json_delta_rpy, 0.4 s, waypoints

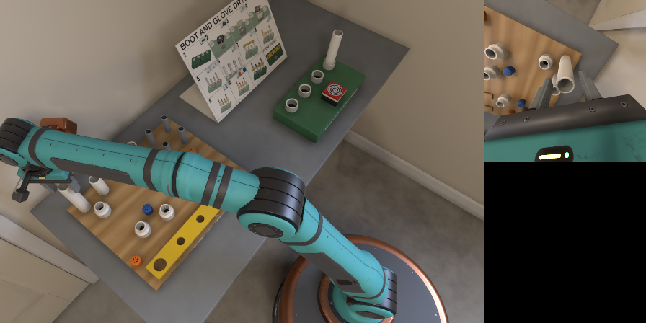R 759 569 151, 0 0 -100, 60 80 0, 51. Base. Camera 156 432 989, 40 -30 -87, -60 -80 0

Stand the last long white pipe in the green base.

{"arm": {"position": {"x": 0.3, "y": 0.1, "z": -18.3}, "rotation": {"roll": 0.0, "pitch": -0.1, "yaw": 0.0}}, "base": {"forward": 0.0, "left": -0.2, "turn_left": 0.0}}
